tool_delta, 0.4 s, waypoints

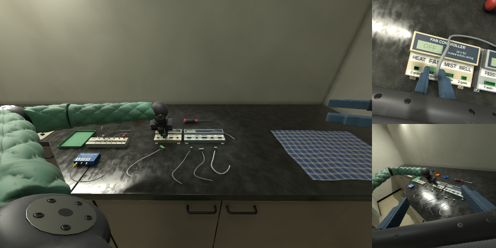R 368 160 344, -75 17 64, 66 2 75, 110. L -127 490 729, 0 91 42, 100 0 0, 19. Camera 542, 0 50 86, 100 0 0

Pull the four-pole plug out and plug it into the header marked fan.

R500500500500500500500 L497500506500500500481
